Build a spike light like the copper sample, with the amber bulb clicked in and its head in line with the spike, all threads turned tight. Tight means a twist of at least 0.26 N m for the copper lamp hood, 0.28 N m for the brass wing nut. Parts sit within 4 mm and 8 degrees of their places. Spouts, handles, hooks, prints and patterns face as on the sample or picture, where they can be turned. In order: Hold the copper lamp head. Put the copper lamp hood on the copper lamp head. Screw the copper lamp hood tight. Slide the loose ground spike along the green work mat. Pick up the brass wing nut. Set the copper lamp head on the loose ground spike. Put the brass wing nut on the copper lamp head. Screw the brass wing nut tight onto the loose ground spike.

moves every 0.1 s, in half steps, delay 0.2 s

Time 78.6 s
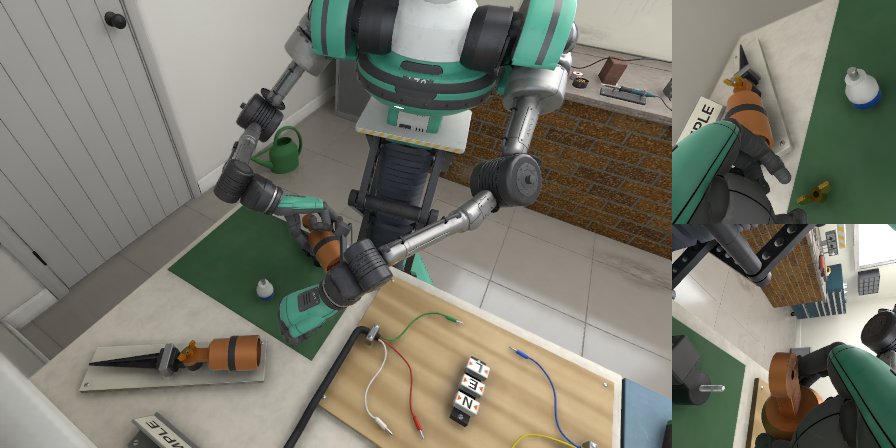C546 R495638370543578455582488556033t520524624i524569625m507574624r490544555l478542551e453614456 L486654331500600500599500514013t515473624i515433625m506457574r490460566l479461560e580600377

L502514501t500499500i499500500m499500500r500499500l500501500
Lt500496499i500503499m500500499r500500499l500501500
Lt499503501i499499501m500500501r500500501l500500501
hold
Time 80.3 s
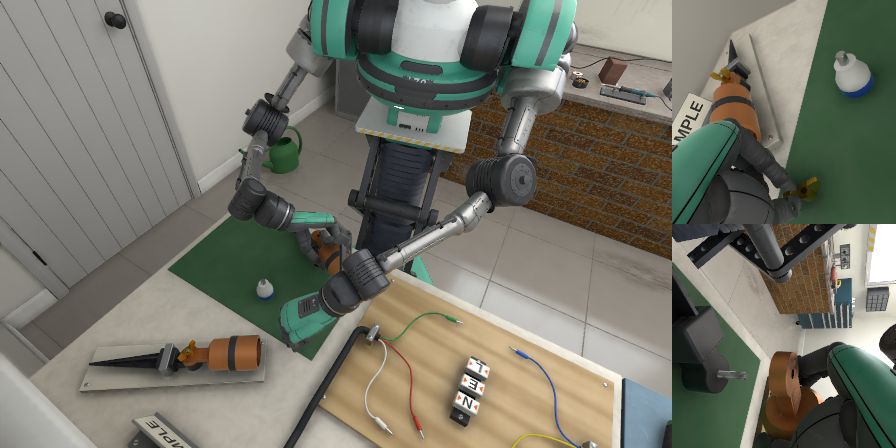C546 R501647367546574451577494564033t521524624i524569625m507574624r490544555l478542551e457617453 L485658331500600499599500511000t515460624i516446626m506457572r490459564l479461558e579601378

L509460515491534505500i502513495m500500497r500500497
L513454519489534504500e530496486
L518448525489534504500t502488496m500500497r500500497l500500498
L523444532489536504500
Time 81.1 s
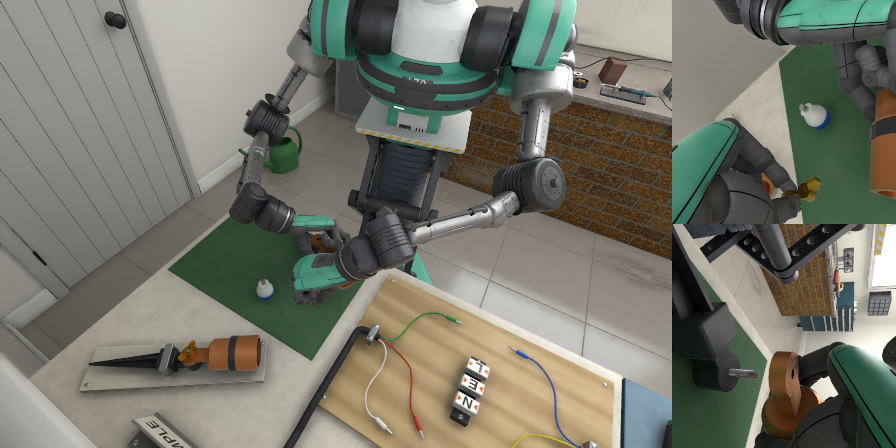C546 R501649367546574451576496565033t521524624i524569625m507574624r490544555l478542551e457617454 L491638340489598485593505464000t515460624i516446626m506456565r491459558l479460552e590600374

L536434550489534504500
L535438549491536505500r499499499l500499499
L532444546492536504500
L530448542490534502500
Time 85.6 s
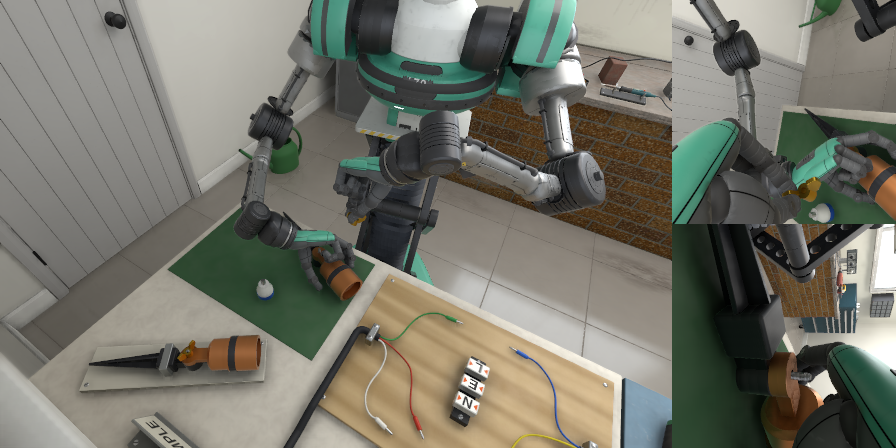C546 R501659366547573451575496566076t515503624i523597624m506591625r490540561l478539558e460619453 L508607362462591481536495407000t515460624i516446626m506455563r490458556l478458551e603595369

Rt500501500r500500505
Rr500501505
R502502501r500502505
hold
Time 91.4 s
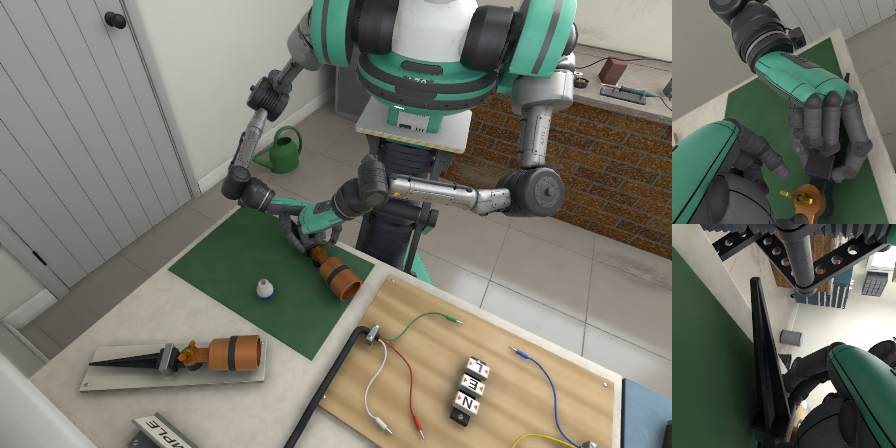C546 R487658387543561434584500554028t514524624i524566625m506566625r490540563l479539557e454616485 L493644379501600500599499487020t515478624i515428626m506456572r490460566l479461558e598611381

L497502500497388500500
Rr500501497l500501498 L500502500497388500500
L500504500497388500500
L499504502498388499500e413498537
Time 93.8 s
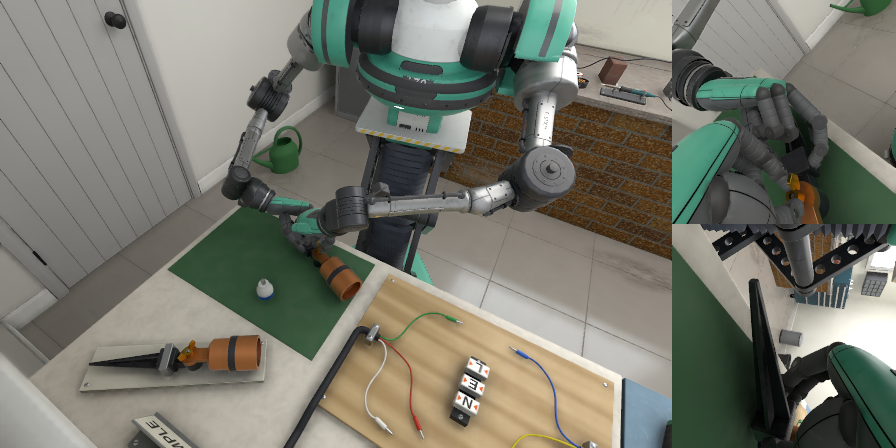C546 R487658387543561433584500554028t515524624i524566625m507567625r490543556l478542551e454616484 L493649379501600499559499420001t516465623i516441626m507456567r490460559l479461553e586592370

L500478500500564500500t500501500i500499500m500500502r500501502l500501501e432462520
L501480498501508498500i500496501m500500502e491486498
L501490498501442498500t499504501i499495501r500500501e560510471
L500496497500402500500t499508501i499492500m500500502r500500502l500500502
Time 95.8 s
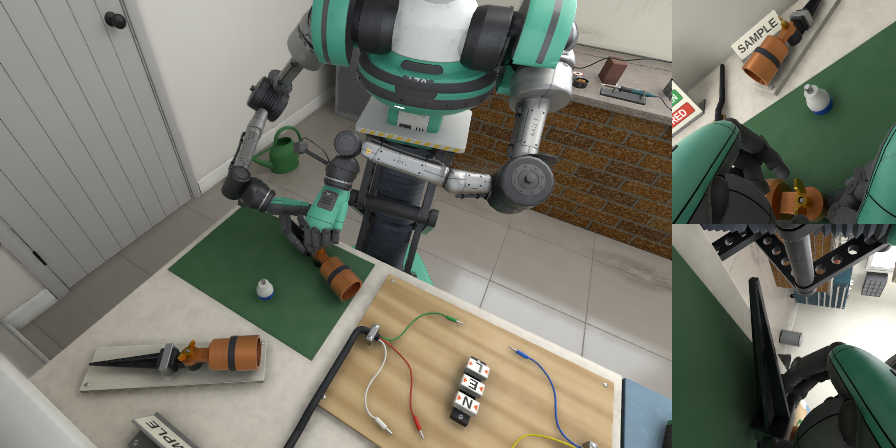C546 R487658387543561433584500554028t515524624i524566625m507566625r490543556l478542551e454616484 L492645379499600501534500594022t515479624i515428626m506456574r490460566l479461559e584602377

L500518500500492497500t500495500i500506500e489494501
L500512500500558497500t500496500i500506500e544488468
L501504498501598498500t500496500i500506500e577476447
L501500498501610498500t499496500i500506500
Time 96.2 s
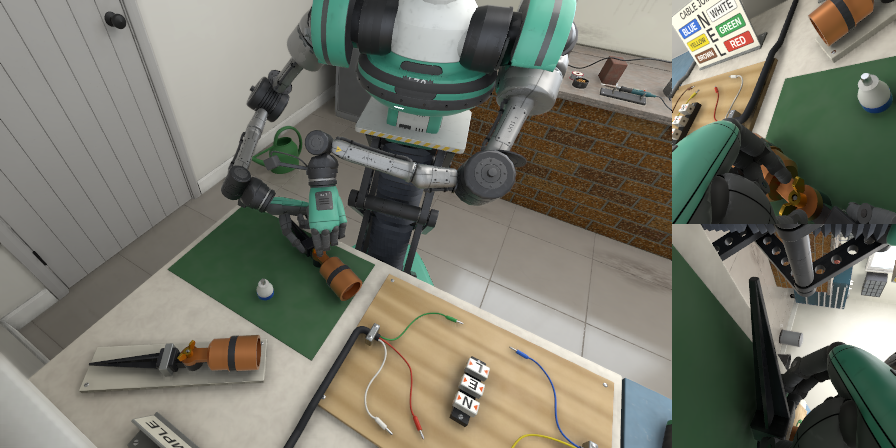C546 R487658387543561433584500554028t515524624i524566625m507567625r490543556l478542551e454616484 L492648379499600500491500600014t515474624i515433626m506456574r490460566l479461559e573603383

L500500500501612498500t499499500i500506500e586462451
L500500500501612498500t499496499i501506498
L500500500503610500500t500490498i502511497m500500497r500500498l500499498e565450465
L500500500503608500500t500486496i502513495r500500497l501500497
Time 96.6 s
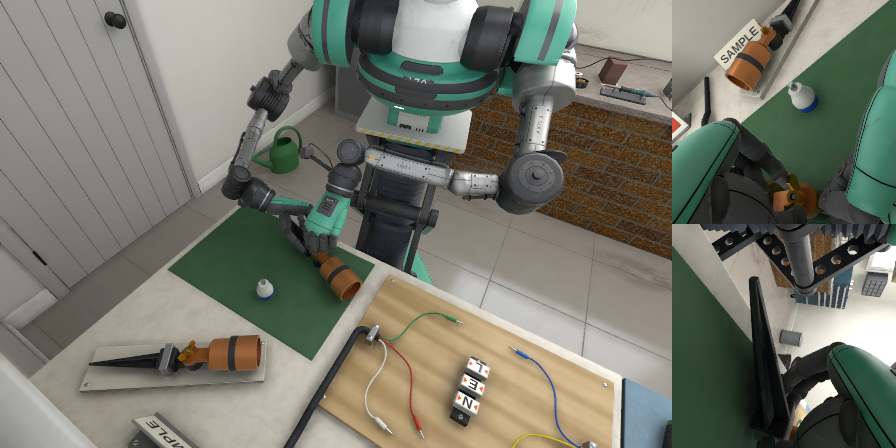C546 R488658387543561433584500554028t515524624i524566625m507566625r490543556l478542551e454616484 L492648379500600500562500578008t516471625i515439626m506456574r490460566l479461559e590597372

L500498500503602500500t500489497m500500497l501500497
L500496497502592501500i502513495m500500497r500500497l501499497
L500496497502584501500i502513496m500500497r500500497l501500498
L500496497503584500500m500500497l500500498
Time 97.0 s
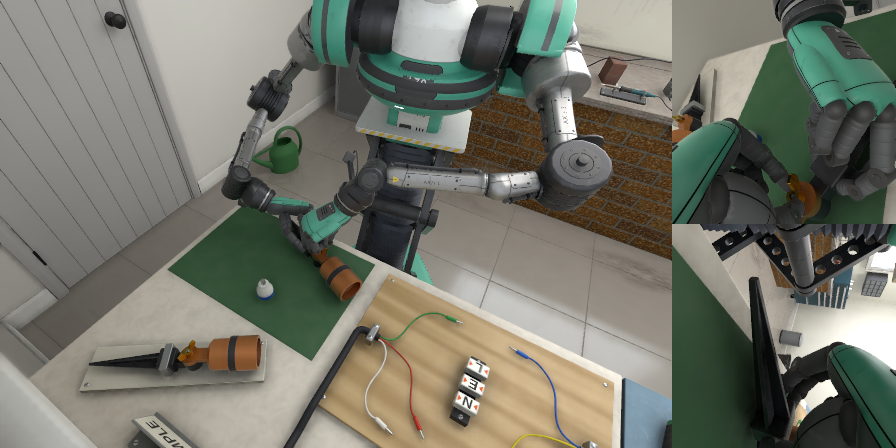C546 R488658387543561433584500554028t515524624i524566625m507566625r490543556l478542551e454616485 L493649379501600499599499512001t517465623i516442625m506456571r490460563l479461557e599586366

L500498497503586500500m500500497r500499497l500500498
L498498499502590501500
L500498500502598501500t498494498m500500497r500499497l500499498
L500498500501608498500e406500524
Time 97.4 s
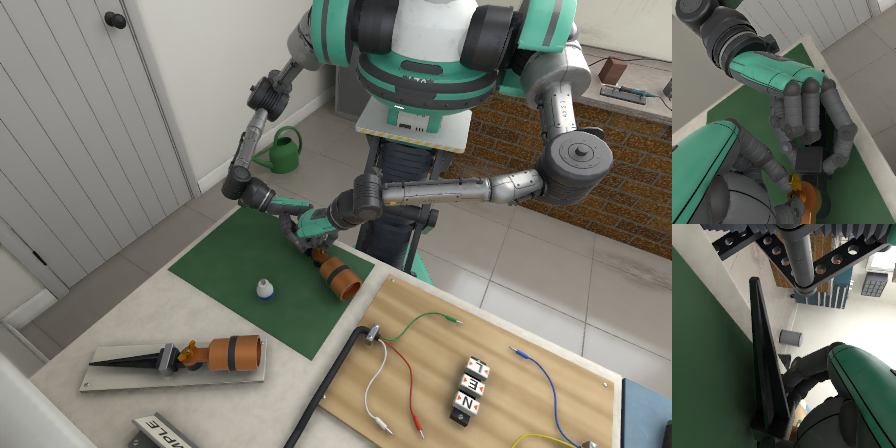C546 R488658387543561433584500554028t515524624i524566625m507566625r490543556l478542551e454616484 L493649379501600499588499452001t517464623i516442626m506456568r490460560l479460554e594584365

L500498500501612498500i502513495m500500497r500499498
L498494499501604498500t499496499i501508497m500500499r500499499
L498484499501578498500t500499500i500502500m500500501r500500501
L501478498501550498500t500502500i499498500l500500501
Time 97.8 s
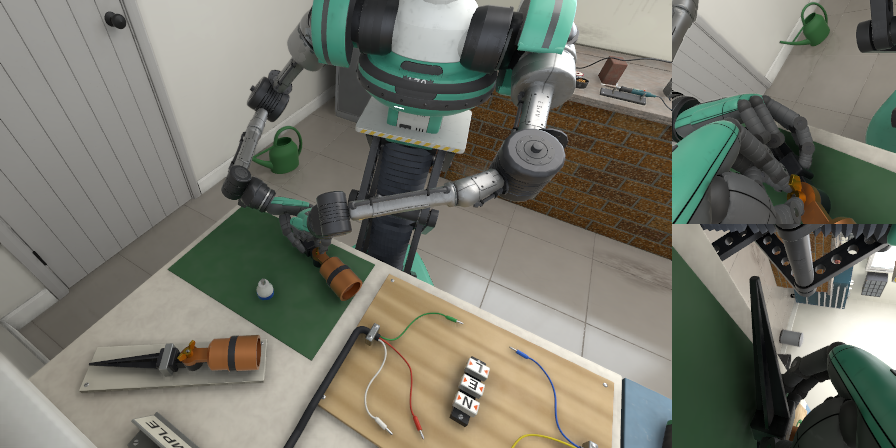C546 R488658387543561433584500554028t515524624i524566625m507566625r490543556l478542551e454616484 L493649379500600499530499405000t517464623i516442626m506456565r490459557l478459552e576585370

Lt500504500i500496500
L500496500500506500500t500504500i499496500
L499500502500502500500t499508501i499491500m500500502r500500502l500500502
Lt499513501i499487500m500499504r500500504
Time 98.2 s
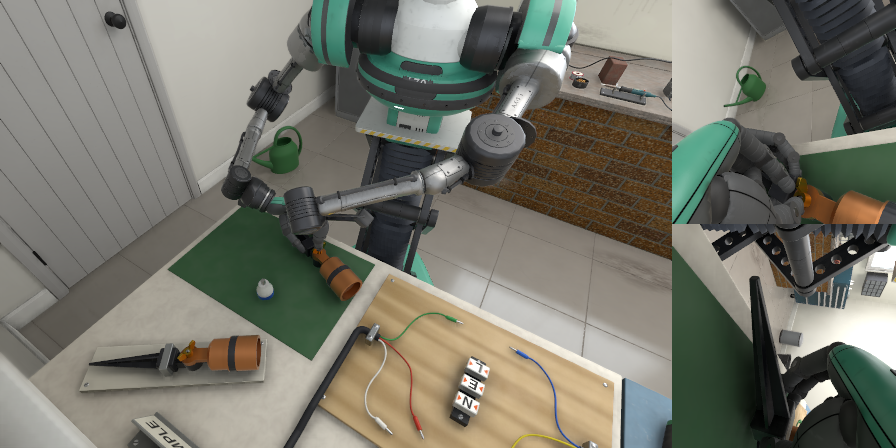C546 R488658387543561433584500554028t515524624i524566625m507566625r490543556l478542551e454616484 L493646379500600500491500400001t517465623i516442625m507456566r490459558l478459552e565582375

Rt510542481i496480493 Lt499511501r500501503l501502503
Lt499506500m500500502r500500502l501502503
L498500499500498500500t499502500m500500502r500500502l501501503
L498500499500468500500m500500502r500500502e534500481
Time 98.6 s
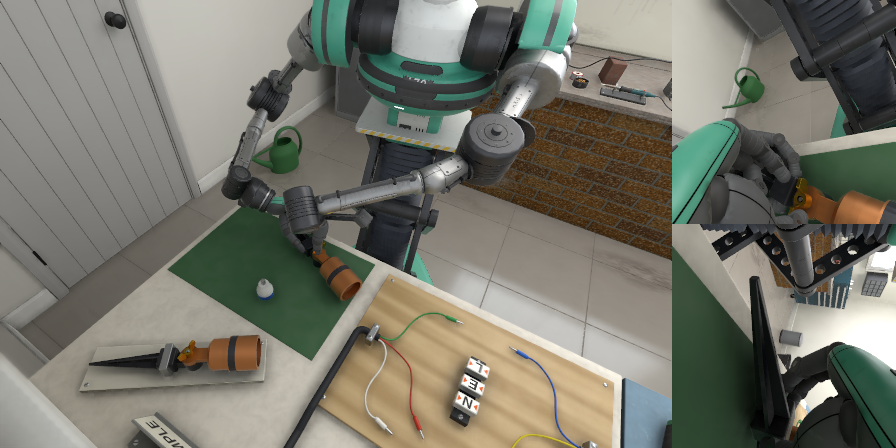C546 R488658387543561433584500554028t516524624i524566625m507566625r490543556l478542551e454616485 L493646379500600500490500401019t516477624i515430625m507455569r490459561l478460555e564582375

L500498500500424500500m500500502r500500502l500500502
L501496498500396500500r500500502
L500496500500388503500m500500502r500500502e612506460
L500496500500394503500l500500501
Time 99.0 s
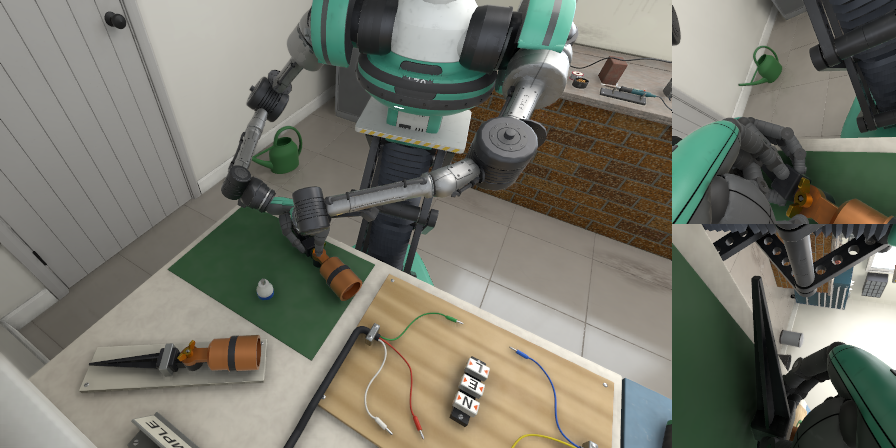C546 R487658387543561433584500554028t515524624i522567625m507567625r490543556l478542551e454616484 L492646379501600499516499401022t515479624i515428625m507455571r490460564l479461558e572582371

L500494500502402504500m500501501
L500496500500406503500m500501501
L500498500502412501500
L499498502502418501500e527496496
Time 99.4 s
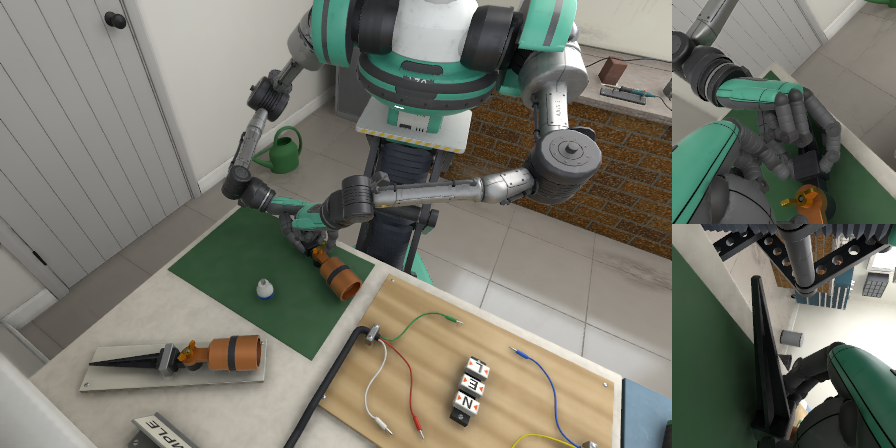C546 R487658387543561433584500554028t515524624i522567625m507566625r490543556l478542551e454616485 L493645379501600499580499440022t515479624i515428625m507456573r490460566l479461559e592582365

L499500502502416501500
L500502500500414500500
L498500499499410502500
L498502499499400502500
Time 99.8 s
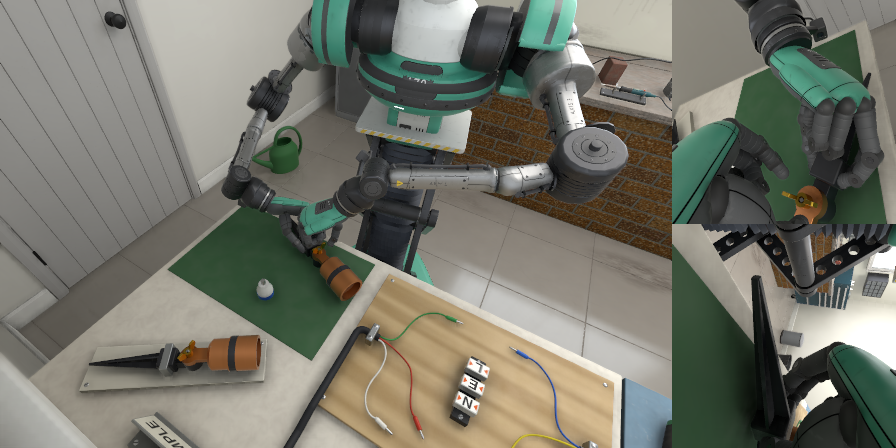C546 R488658387543561433584500554028t515524624i522567625m507566625r490543556l478542551e454616485 L493645380501600500600499499022t515479624i515428625m507456574r490459566l479461559e599581364

L498502499497392500500
L500504500498388499500e427542533
L500504500498388499500
L500504500498388499500
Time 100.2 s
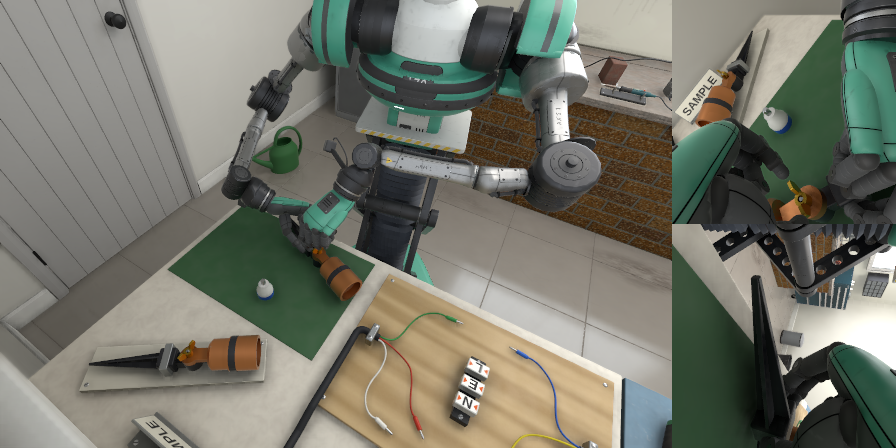C546 R488658387543561433584500554028t515524624i522567625m507566625r490543556l478542551e454616485 L493645380500600501576500565022t515479624i515428625m507456574r490459566l479461559e593590368

L502508501498394499500t500498500i500503500e413530553
L502516501500420497500t500496500i500504500e430506536
L502520501500460497500i500504500e462496515
L501516498500524497500t500497500i500504500e513486484
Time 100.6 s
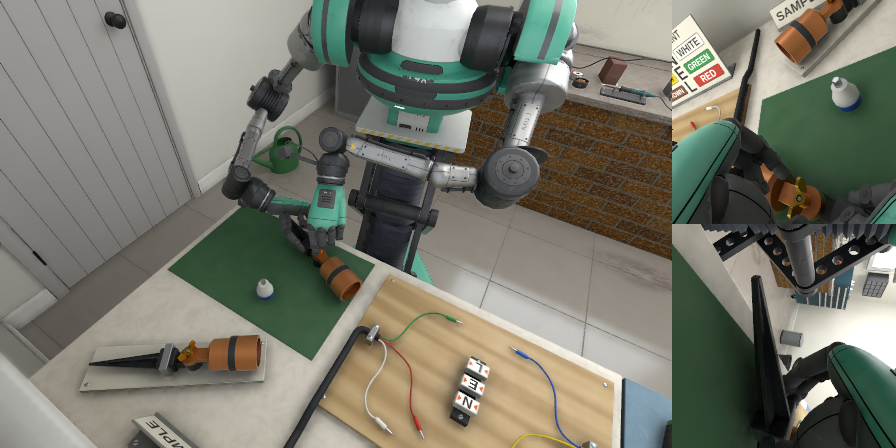C546 R488658387543561433584500554028t515524624i522567625m507566625r490543556l478542551e454616484 L492645379498600500506500600021t515478624i515428625m507456574r490459566l479461559e576598377

L500508497500580497500t500497500i500504500e558480460
L500502497501606498500t500497500i500504500e583476452
Rt509542481i499480493m498478490 L501500498501612498500t500497500i500505500
L500500500501612498500t500497500i500505500e582460459
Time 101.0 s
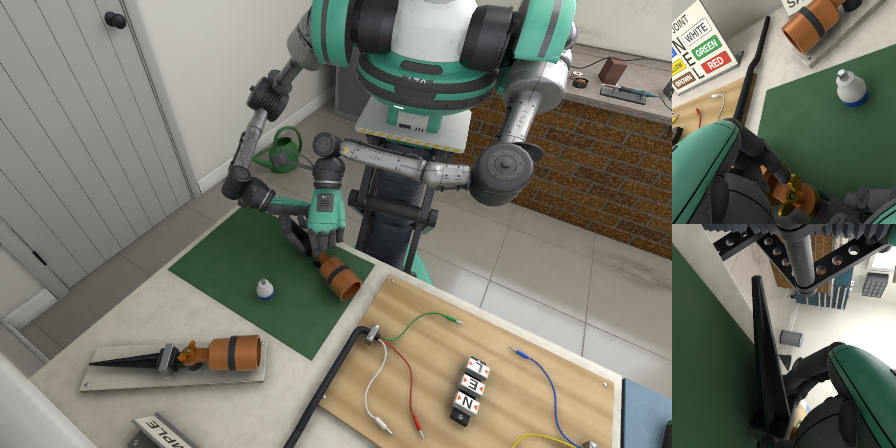C546 R487658387543561433584500554028t515524624i522567625m507567625r490543556l478542551e454616484 L492649379500600500516500599014t515474624i515433625m507456574r490459566l479461559e577595375

L500500500501612498500t500496500i501506500
L500498500503610500500t499496500i501506500e554448472
L500498500503606500500t499496500i501507499
L497498500502594501500t499496500i501508499
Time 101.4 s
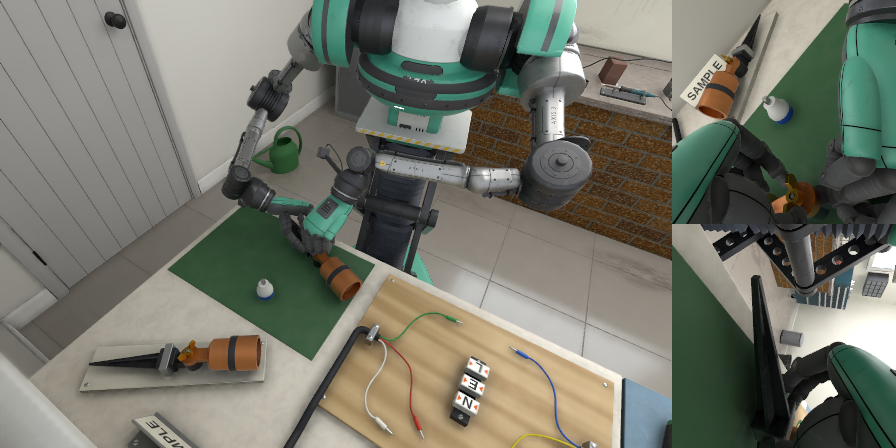C546 R488658387543561433584500554028t515524624i524566625m506566625r490543556l478542551e454616485 L493649379501600500583499556010t516471624i515437626m507456574r490459566l479461559e594588367

L497498500502582501500t500499499i501506498
L498496499502576501500t500495498i501509497m500500499r500500499l500499499
L498496499503574500500t500490497i502513496m500500497r500500497l501500497
L498496499503576500500t500490497i502514495l501499497
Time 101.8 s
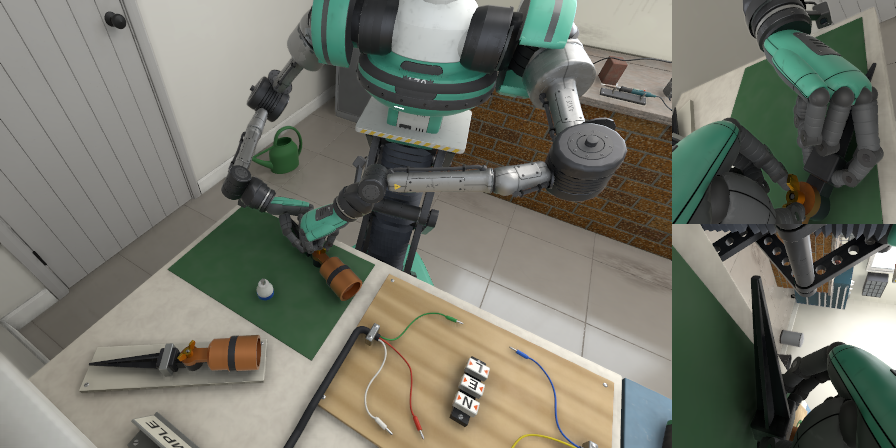C546 R488658387543561433584500554028t515524624i524566625m506566625r490543556l478542551e454616485 L493649380501600499599499490005t516468624i515440626m507456574r490460566l479461559e597578363

L500498500502580501500m500500497r500500497
L500500500500594500500t500492498m500500497r500500497l501500498e438520519
L500500500501606498500m500500497l500500498
L500500500501612498500m500500497r500500497l500500498
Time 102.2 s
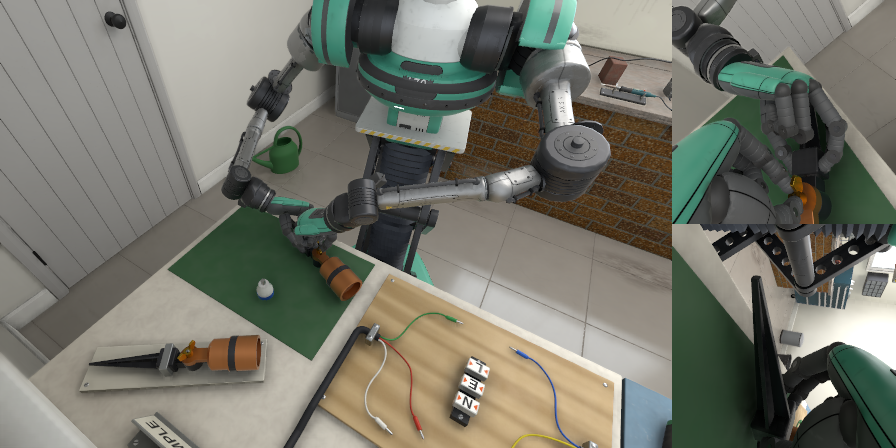C546 R488658387543561433584500554028t515524624i524566625m506566625r490543556l478542551e454616485 L492649380500600499579500439000t517462622i516445625m507456571r490459562l479460556e591581364

L500498503501606498500t499498499i501505498r500500498
L500490503501580498500t499499500i500501500m500500501r500500501l500500501e416482537
L500482500501540498500t500501500i500498501m500500502
L500484497498474499500t499502500i499497500
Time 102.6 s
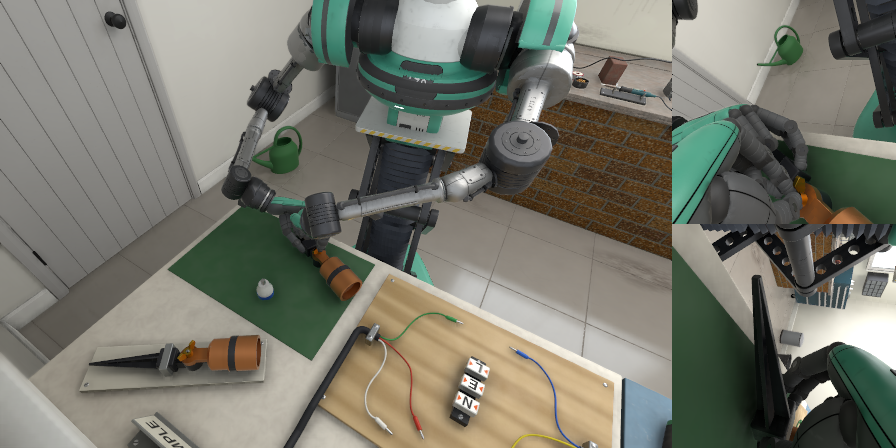C546 R488658387543561433584500554028t515524624i524567625m506566625r490543556l478542551e454616485 L492649380499600500513500401000t517460622i517448624m507456567r491460559l479460554e571582372

L500492497498418499500t499505500i499494500m500500502r500500501l501500501
L501496498502392501500t499513502i499487501m500500502r500500502l500500502e610504453
L500494500502390501500t499515502i499484501m500500502
L498494499500396503500t499511501i499488501m499500502r500500502l500500502
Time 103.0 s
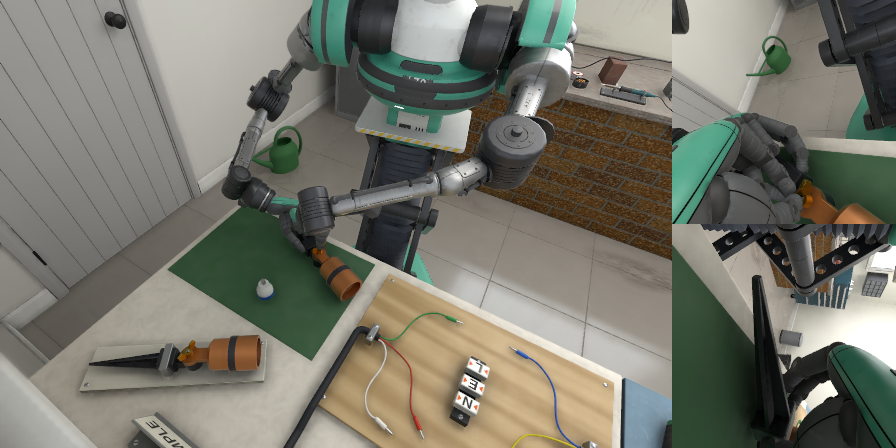C546 R488658387543561433584500554028t515524624i524566625m506566625r490543556l478542551e454616484 L492646379501600499523499403000t517462622i516444624m507456569r491460561l479461555e574581370

L497496500500404503500t499506500m499500502r500500502l500500502e569470479
L497496500500414503500t499503500m500500502
L500496500500422503500i500499500m500500502r499500502l500500501e532470490
L502498501500424503500l500500501
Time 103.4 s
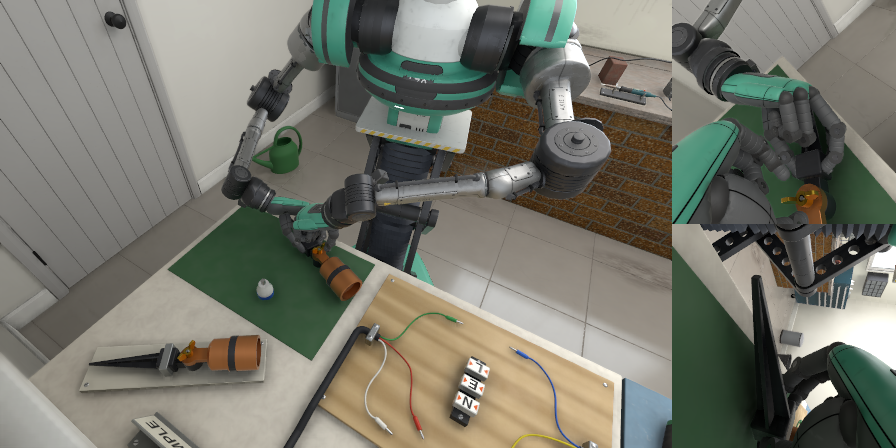C546 R488658387543561433584500554028t515524624i524566625m506566625r490543556l478542551e454616485 L493645379501600499584498446019t516477624i515429625m506456572r491460564l479461558e592577363

L500500503502424501500
L497500500502422501500
L497500497499416502500
L498502499499406502500
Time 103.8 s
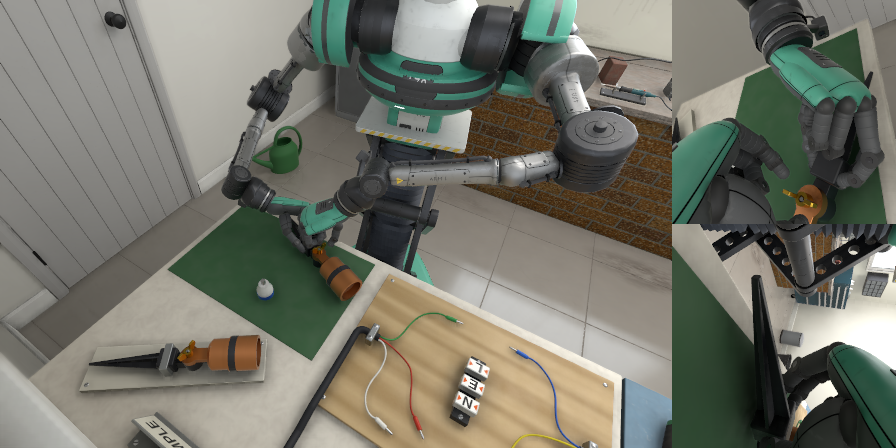C546 R488658387543561433584500554028t515524624i524566625m506566625r490543556l478542551e454616485 L493645380501600500600499499021t515478624i515428625m506456574r490460566l478461559e597573362

L498502499499396502500
L498504499499390502500e432548527
L500504500498388499500
L500504500498388499500
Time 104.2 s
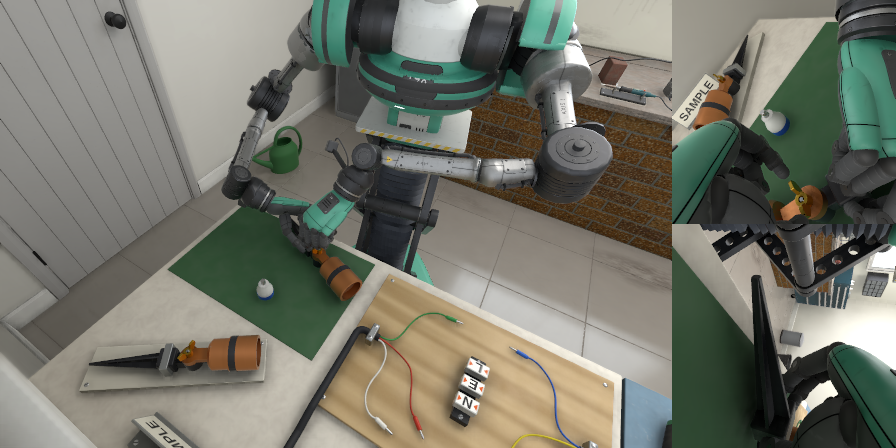C546 R488658387543561433584500554028t515524624i524566625m506566625r490543556l478542551e454616485 L493645380500600501578500562022t515478624i515428625m506456574r490460566l478461559e592582365

L500506500498392499500t500498500i500502500e413538553
L500514503500414497500t500496500i500505500
L502522504500448497500t500496500
L502518501500512497500t500496500i500505500
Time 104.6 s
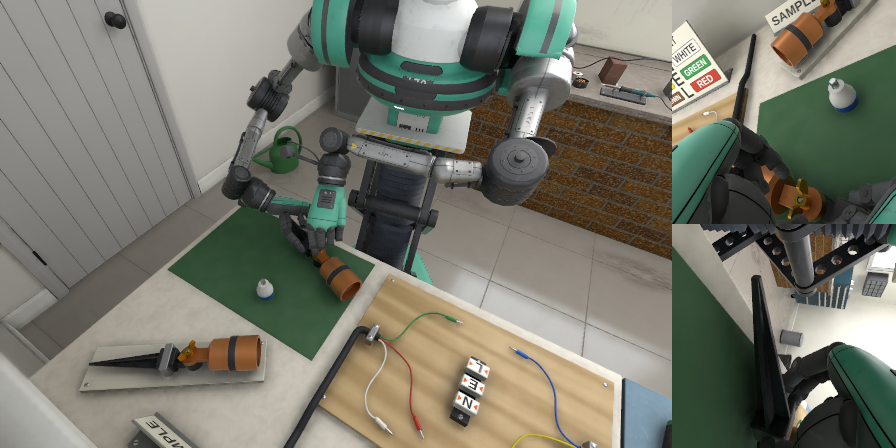C546 R488658387543561433584500554028t515524624i524566625m506566625r490543556l478542551e454616485 L492645379499600500509500600021t515478624i515428625m506456574r490460566l478461559e576592374

L500510497501572498500t500497500i500505500e552476462
L501504496501604498500t500497500i500505500e577460447
L501500498501612498500t500497500i500505500
L500500500501612498500t500497500i500505500e581456457
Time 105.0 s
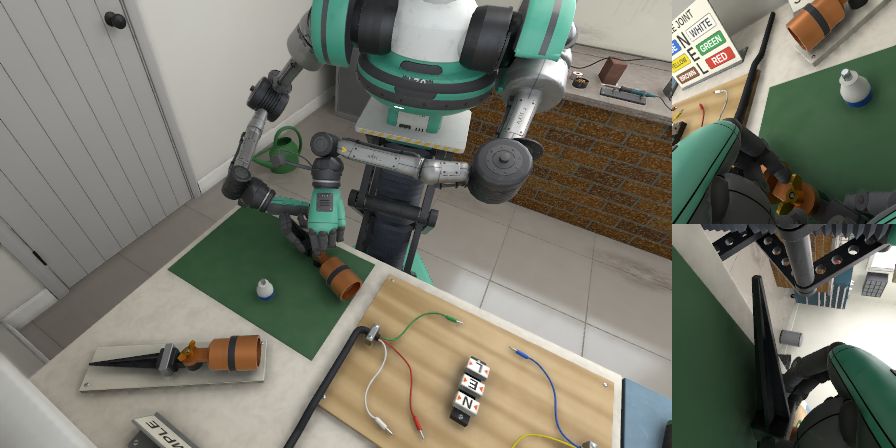C546 R488658387543561433584500554028t515524624i524567625m506566625r490543556l478542551e454616485 L492649379500600500512500599013t515473624i515434625m506456574r490460566l478461559e576592374

L498500499501612498500t499501500i500506500
L498500499503612500500i501507500e555446473
L499498502503610500500i501508499e532428477
L499496502502594501500i501509499e505426484
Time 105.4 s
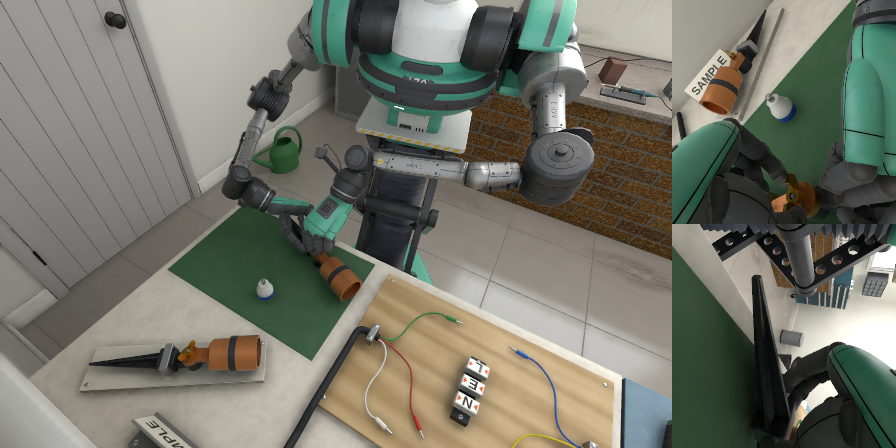C546 R488658387543561433584500554028t515524624i524566625m506566625r490543556l478542551e454616485 L493649379501600499580499559009t516472624i515438626m506456574r490460566l478461559e592583365

L498496499503578503500t500498500i501507499
L498496499502568501500t501494499i502510497m500500499r500500499l501500499
L498498499500566500500t501489498i503514495m500500497r500500497l501500497
L498498499501568498500t500488497i503516494e491542508
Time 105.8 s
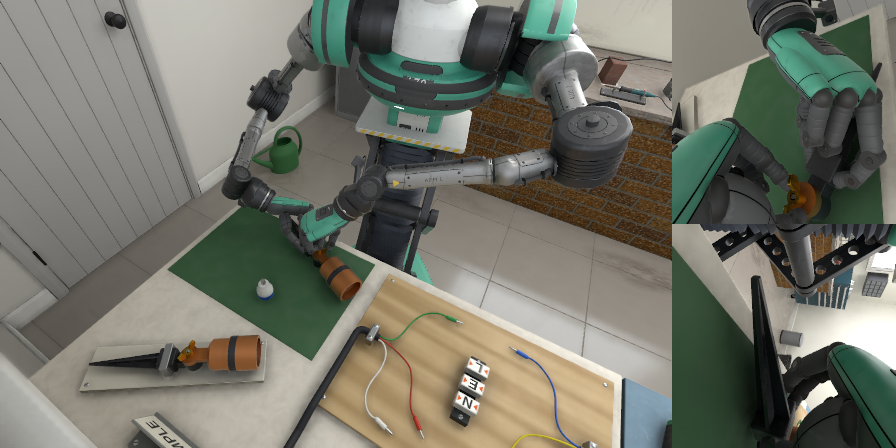C546 R488658387543561433584500554028t515524624i524567625m506566625r490543556l478542551e454616485 L493649380501600500600499494009t515473624i515441627m506456574r490460566l478461559e594569362

L500498500503570500500t499490497i502516494m500500497r500500497l501500497e490568515
L503498500503576500500m500500497r500500497
L503500500501592498500m500500497l500500498
L501500498501606498500i502513495m500500497r500499497l500500498
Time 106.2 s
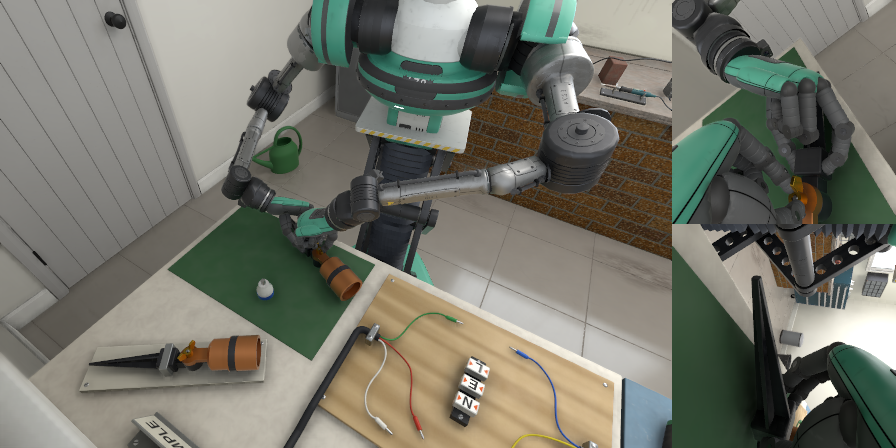C546 R488658387543561433584500554028t515524624i524566625m506566625r490543556l478542551e454616485 L492649380501600499585499447001t517466623i516444626m506456571r490460563l479461556e592576363

L501502498501612498500t499502501i501507498m500500497l500499498
L501496498501602498500t500501501i501504499m500500499r500500499l500500499
L501488498501576498500t499500500i500498501m500500501r500501501l500500501e420482535
L500484500501546498500t499500500i499496501m500500502
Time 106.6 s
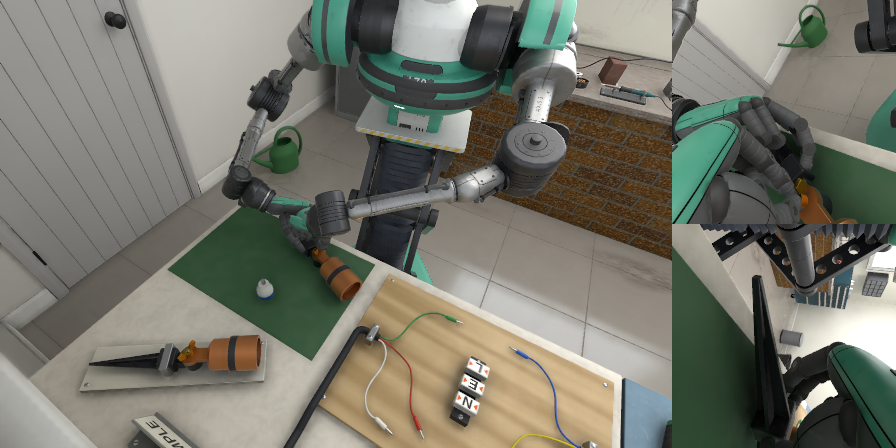C546 R488658387543561433584500554028t515524624i524567625m506566625r490543556l478542551e454616484 L492649380500600499528499404000t517462622i517450624m506456567r490459559l479460554e575582370

L500488500501520498500t499501499i499496500r500500501
Lt500503500i499496500
Lt500503500i499496500
Lt500510501i499487500m500500502r500500502l500500502
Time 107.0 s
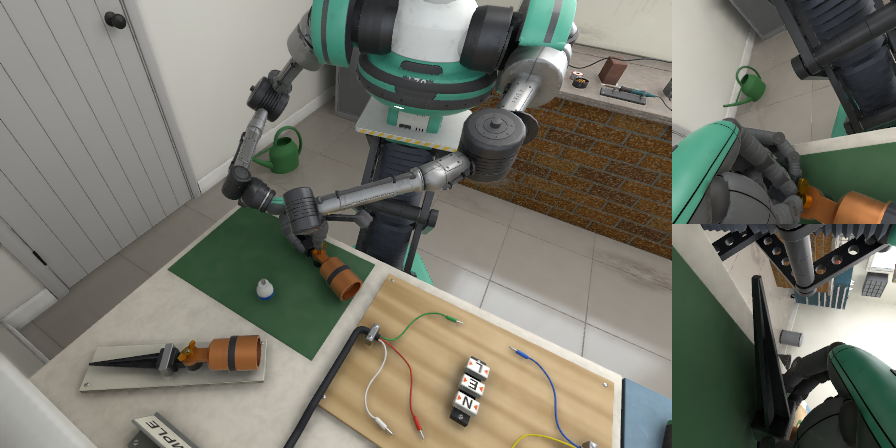C546 R488658387543561433584500554028t515524624i524566625m506566625r490543556l478542551e454616485 L493646380500600500490500400000t517463622i516446625m506456568r490460560l478460555e564579375

Lt499515502i499484500m500501504l501501503
Lr500500502l501501504
L498500499t499507501m500500503r500500502
Lt500501500i500498500m500500502r500500502
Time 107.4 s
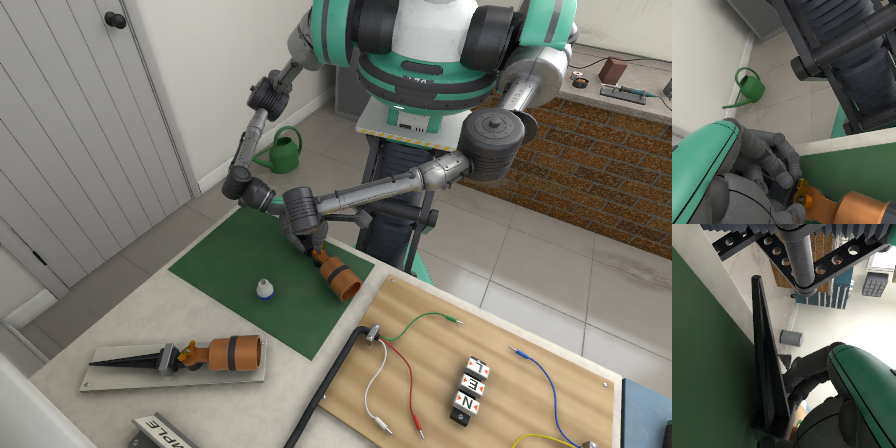C546 R488658387543561433584500554028t515524624i524566625m506566625r490543556l478542551e454616485 L493646380500600500490500400012t516473623i515435625m506456571r490460562l478461556e564579375

L497500500r500500502
Lt500499500m500500501r500500502
hold
L498500499500498500500
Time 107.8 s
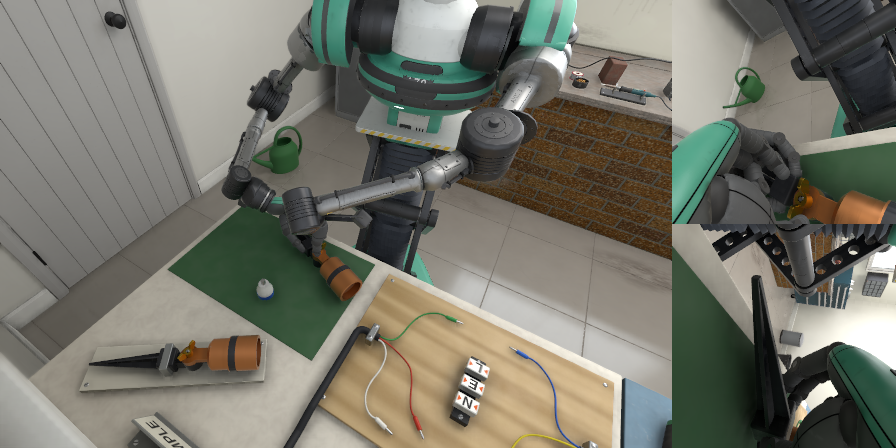C546 R488658387543561433584500554028t515524624i524566625m506566625r490543556l478542551e454616485 L492646380500600500490500400021t515479624i515428625m506457574r490460564l479461559e563579375

Rt508542481i497480493m499479490 L498498499499464502500
L500498500499420502500
L504496498500396500500e611504449
L501494498502390501500
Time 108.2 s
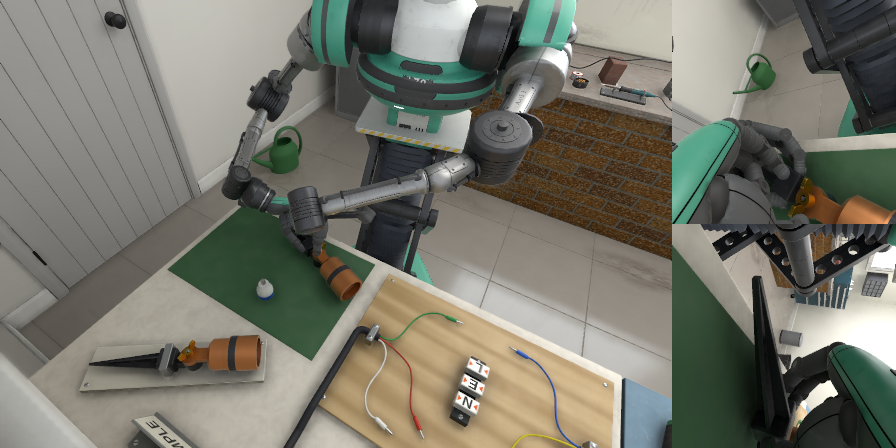C546 R488658387543561433584500554028t515524624i524567625m506567625r490543556l478542551e454616485 L492646380500600499508499400021t515478624i515428625m506457574r490460566l479461559e566579373

L498494499500394503500e593482468
L500496500500404503500
L498496499500412503500
L500498500500420503500
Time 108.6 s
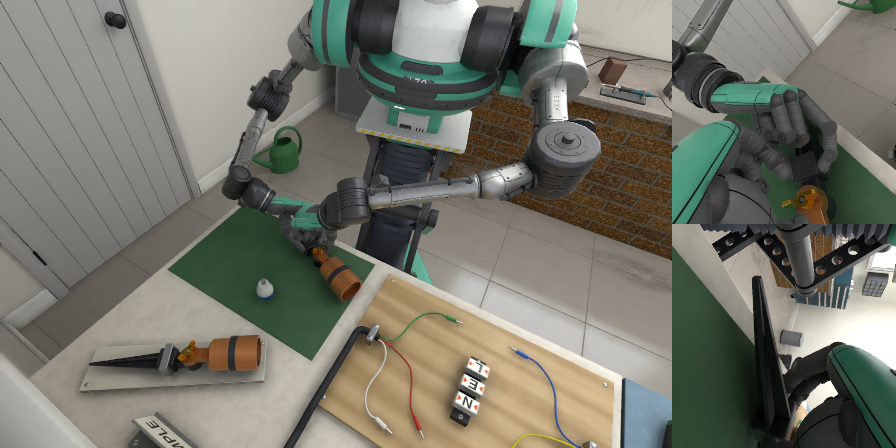C546 R488658387543561433584500554028t515524624i524567625m505566625r490543556l478542551e454616485 L492645379501600499576499435021t515478624i515428625m506457574r490460566l479461559e588579365

L499498502502426501500
L499498502502428501500e513494497
L500500500502424501500
L500500500499418502500
